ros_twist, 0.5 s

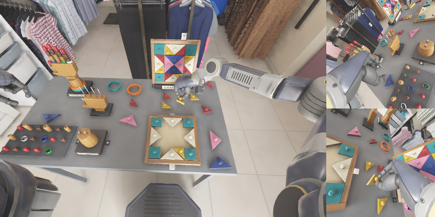R 564 -70 74, 0 -1 -100, 39 92 -1, 1, tips 15 35 124, 16 57 126, 7 44 66, -10 41 58, -21 41 53. L 411 528 221, 0 0 -100, -82 58 0, 14, tips 15 -27 124, 15 -68 125, 7 -44 74, -10 -40 66, -21 -39 59. Base. Head 2 55. Camera 106 4 617, 57 2 -82, 3 -100 0

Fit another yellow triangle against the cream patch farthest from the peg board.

right_twist: {linear: {x: -0.109, y: -0.018, z: 0.003}, angular: {x: 0.00, y: 0.00, z: -0.75}}
right_gripper: {position: 0.000}
right_thumb: {thumb_x: 0.002, thumb_y: 0.009, thumb_z: -0.003}
right_index: {index_x: 0.002, index_y: -0.008, index_z: -0.004}
right_middle: {middle_x: 0.000, middle_y: 0.002, middle_z: -0.005}
right_ring: {ring_x: -0.001, ring_y: 0.003, ring_z: -0.003}
right_little: {little_x: 0.000, little_y: 0.000, little_z: -0.003}
left_twist: {linear: {x: 0.000, y: 0.001, z: -0.001}, angular: {x: 0.00, y: 0.00, z: 0.00}}
left_gripper: {position: 0.014}
left_thumb: {thumb_x: 0.000, thumb_y: 0.000, thumb_z: 0.000}
left_index: {index_x: 0.000, index_y: 0.000, index_z: 0.000}
left_middle: {middle_x: 0.000, middle_y: 0.000, middle_z: 0.000}
left_ring: {ring_x: 0.000, ring_y: 0.000, ring_z: 0.000}
left_little: {little_x: 0.000, little_y: 0.000, little_z: 0.000}
cmd_vel: {linear: {x: 0.000, y: 0.000}, angular: {z: 0.000}}
head: {pan: 0.00, tilt: 0.00}
